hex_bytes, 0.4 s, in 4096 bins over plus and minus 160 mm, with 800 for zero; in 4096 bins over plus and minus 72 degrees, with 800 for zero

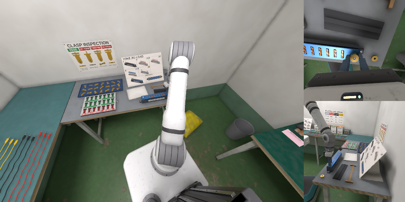R 161 691 682, 0 100 0, 90 0 43, 27. Camera 766, 0 77 64, 100 0 0

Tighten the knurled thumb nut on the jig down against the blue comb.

7FA8088027FD8029D69E2
